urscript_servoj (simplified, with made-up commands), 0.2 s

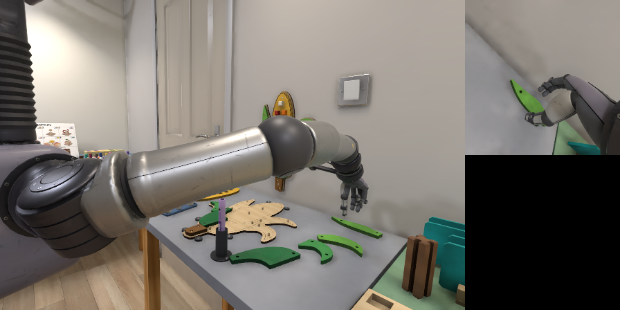R joints 118 48 43 53 -73 -48 21, 640 -429 55, -1 1 -100, 94 -35 -1, 47, tips 13 10 105, 20 70 105, 5 69 105, -8 34 55. Torso joints 607. Base. Camera -74 -477 286, 84 52 -13, 53 -85 2
servoj([2.0637, 0.8431, 0.7586, 0.9203, -1.2694, -0.8375, 0.3672])
rq_move(105)
set_thumb([0.013, 0.010, 0.105])
set_index([0.020, 0.070, 0.105])
set_middle([0.005, 0.069, 0.105])
set_ring([-0.008, 0.034, 0.055])
set_torso([0.607])
set_base([0.000, 0.000, 0.0000])

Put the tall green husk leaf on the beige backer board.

servoj([1.9511, 0.8235, 0.8177, 0.7605, -1.1754, -0.8169, 0.1966])
rq_move(103)
set_index([0.020, 0.069, 0.105])
set_middle([0.005, 0.070, 0.105])
set_base([0.000, 0.000, 0.0003])
